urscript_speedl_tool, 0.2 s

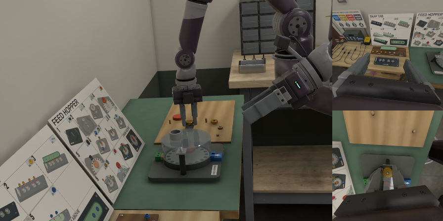R 25 566 1468, 0 100 0, 100 0 7, 27. L 142 340 905, -87 50 -1, 12 23 97, 94. Base. Camera 678, -3 33 94, 100 10 0

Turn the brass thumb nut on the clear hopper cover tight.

speedl(in_tool([0.000, 0.000, 0.000, 0.00, 0.00, 2.09]), a=5) # right
rq_move(255) # right
speedl(in_tool([0.000, 0.000, 0.000, 0.00, 0.00, 0.00]), a=5) # left
rq_move(0) # left
set_base([0.000, 0.000, 0.00])
